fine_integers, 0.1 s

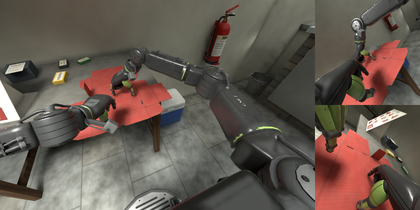R 599 -43 25, 6 -1 -100, 40 92 1, 56, tips 15 -1 125, 15 95 126, 6 44 74, -10 40 66, -21 39 60. L 444 22 65, 31 -14 -94, -83 45 -34, 25, tips 15 -19 124, 15 -75 125, 6 -43 75, -10 -40 66, -21 -39 59. Base. Camera 97 -30 425, 65 -26 -72, -38 -93 0
59876,-4265,2479,6228,30205,-17,5574,1527,-147,12457,1526,9466,12604,612,4390,7383,-986,4037,6571,-2139,3913,5968,44431,2165,6535,-14908,25068,-4190,2535,1482,-1886,12417,1530,-7491,12511,628,-4349,7477,-977,-4001,6579,-2137,-3918,5921,0,0,0

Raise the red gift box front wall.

60636,-4816,1806,2702,30568,-45,5655,1525,-230,12422,1521,9486,12584,614,4368,7393,-998,4026,6587,-2080,3903,5897,41374,-2680,4870,-14334,25047,-4467,2983,1489,-1598,12417,1529,-7658,12509,625,-4341,7476,-979,-4002,6589,-2114,-3920,5925,0,0,1
